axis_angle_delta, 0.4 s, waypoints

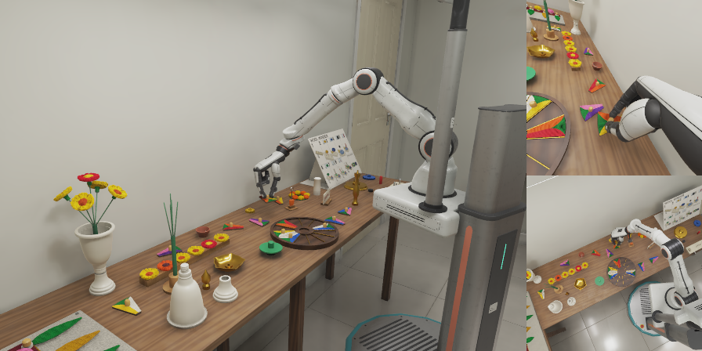R 580 413 106, -24 8 -97, 36 93 -1, 1, tips 21 51 177, 23 82 178, 10 63 91, -14 60 81, -31 59 74. Base. Camera -822 1272 681, 82 -49 -29, -51 -86 1

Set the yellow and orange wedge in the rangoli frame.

position: -1.1 1.6 0.2; rotation: -0.05 0.00 -1.00 17.2; gripper: 0.0; thumb: 0.2 1.2 -0.4; index: 0.2 -1.2 -0.4; middle: 0.0 0.0 -0.2; ring: 0.0 0.1 -0.2; little: 0.0 0.0 -0.2
base: 0.0 0.0 0.0
